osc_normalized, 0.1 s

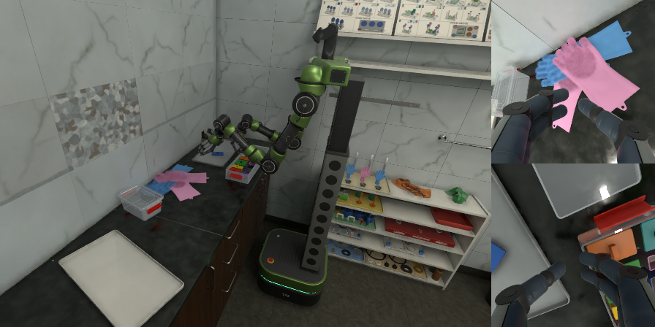R 524 -106 96, -3 1 -100, -95 32 3, 18, tips 0 -18 145, 12 17 147, -12 17 147. L 627 224 196, 61 28 -74, -26 -81 -52, 12, tips 0 15 145, 12 -14 147, -12 -14 146. Base. Camera -10 1477 866, 25 -85 -46, -95 -31 6

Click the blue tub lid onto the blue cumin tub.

[0.171, -0.048, -0.008, 0.005, 0.003, -0.190, 0.71, 0.000, 0.000, 0.000, 0.000, 0.000, 0.000, 0.000, 0.000, 0.000, 0.000, 0.000, 0.000, 0.000, 0.000, 0.000, 0.81, 0.000, 0.000, 0.000, 0.000, 0.000, 0.000, 0.000, 0.000, 0.000, 0.000, 0.000, 0.000]
